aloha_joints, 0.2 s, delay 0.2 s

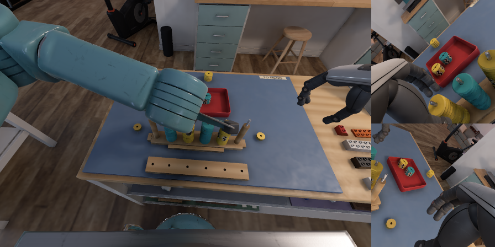R joints 112 93 -84 139 88 -67 23, 396 -306 200, 0 0 -100, 90 43 0, 47, tips 15 16 124, 24 78 125, 6 77 125. L joints 106 13 -95 126 56 -96 108, 411 -11 127, 0 0 -100, -100 8 0, 47, tips 15 -16 124, 24 -77 125, 6 -78 125. Torso joints 232. Base. Head 0 56. Camera 171 0 473, 56 0 -83, 0 -100 0
[1.850, 0.219, -1.666, 2.194, 0.981, -1.670, 1.889, 0.49, 0.015, -0.016, 0.124, 0.024, -0.077, 0.125, 0.006, -0.078, 0.125, 1.953, 1.622, -1.472, 2.421, 1.535, -1.166, 0.403, 0.49, 0.015, 0.016, 0.124, 0.024, 0.078, 0.125, 0.006, 0.077, 0.125, 0.232, 0.000, 0.000, 0.000, -0.001, 0.977]

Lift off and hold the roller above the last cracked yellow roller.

[1.949, 0.101, -1.553, 2.075, 1.132, -1.716, 1.857, 0.49, 0.015, -0.016, 0.124, 0.024, -0.077, 0.125, 0.006, -0.078, 0.125, 1.954, 1.625, -1.470, 2.420, 1.539, -1.166, 0.398, 0.49, 0.015, 0.016, 0.124, 0.024, 0.078, 0.125, 0.006, 0.076, 0.125, 0.231, 0.000, 0.000, 0.000, -0.003, 0.977]
